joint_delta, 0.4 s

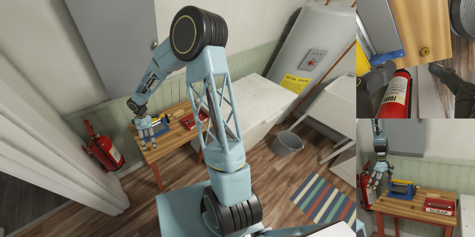R joints -1 36 29 115 -30 36 -132, 596 238 160, 0 -1 -100, -100 -2 0, 57, tips 0 -47 176, 30 125 157, 0 33 178, -30 124 157. Torso joints 568. Camera 16 183 917, 64 -18 -75, -27 -96 0

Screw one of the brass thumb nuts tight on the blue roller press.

R508535532529407471310472t500517498i500497503m500481495r500496504 T499
